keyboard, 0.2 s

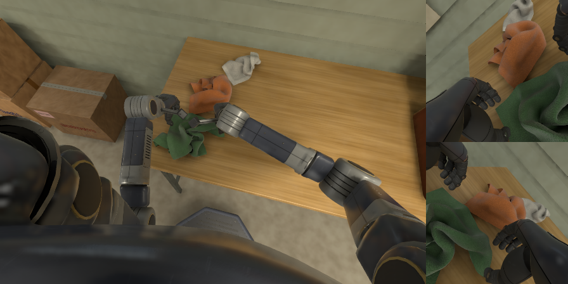R 25 640 381, 0 100 0, -10 0 100, 43, tips 15 18 124, 21 75 126, 4 75 126, -12 76 122, -28 79 109. L -153 648 423, 1 100 0, -21 1 -98, 47, tips 15 -16 124, 21 -78 125, 4 -78 126, -13 -79 121, -27 -81 109. Base. Head 14 64. Camera 1496, 0 90 43, 100 0 0

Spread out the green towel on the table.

R> x1 L> d1 x1
